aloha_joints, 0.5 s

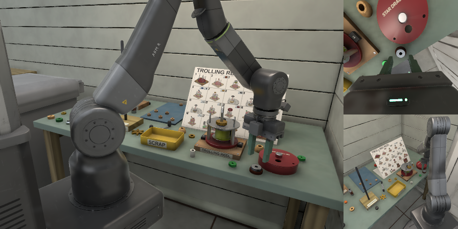R joints 24 39 93 0 47 -11, 458 -249 63, 0 0 -100, -23 -97 0, 44. Torso joints 362. Base. Camera -208 -483 417, 70 63 -33, 67 -74 2
[0.421, 0.688, 1.628, 0.004, 0.826, -0.188, 0.40, 0.362, 0.000, 0.000, 0.000]

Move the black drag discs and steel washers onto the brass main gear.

[0.422, 0.750, 1.640, 0.005, 0.751, -0.190, 0.40, 0.362, 0.000, 0.000, 0.000]
